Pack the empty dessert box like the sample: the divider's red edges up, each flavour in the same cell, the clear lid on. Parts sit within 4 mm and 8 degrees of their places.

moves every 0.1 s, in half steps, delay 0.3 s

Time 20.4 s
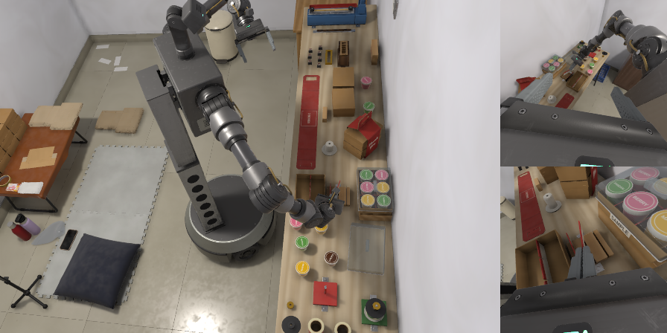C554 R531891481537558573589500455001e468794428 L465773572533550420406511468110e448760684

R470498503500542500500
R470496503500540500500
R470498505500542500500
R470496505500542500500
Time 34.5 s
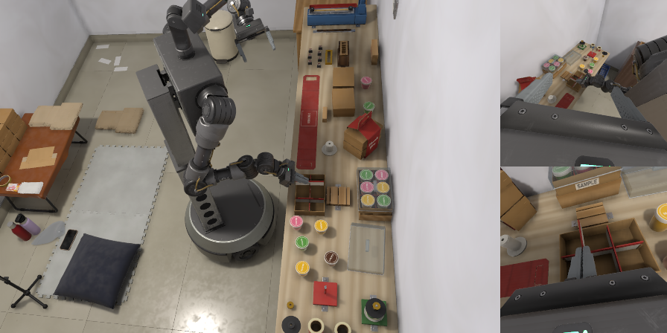C554 R504893500578562492490500400001e385866493 L465773572533550420406511468110e448760684

hold
hold
hold
hold
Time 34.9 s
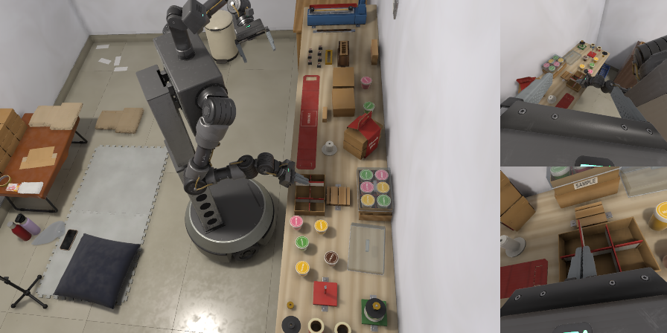C554 R504893500578562492490500401001e385866493 L465773572533550420406512468110e448760684

R500502500500500504500
R500506498500500510500
R504506498500500510500
R508506498
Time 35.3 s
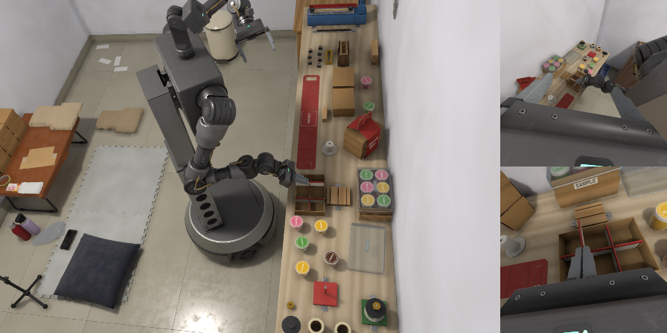C554 R504893499578563492490500401001e385866493 L465773572533550420406512468110e448760684

R506506500500500498500
R500508500500500492500
R494510500500500490500
R494510500500500492500
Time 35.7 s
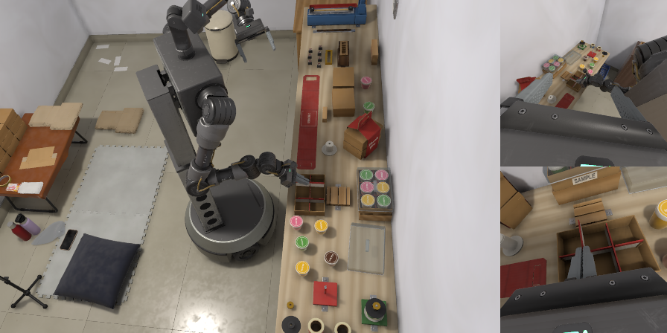C554 R505895499575566492490500401001e388867492 L465773572533550420406511468110e448760684

R498510500
R500512500
R500514500
R500512500
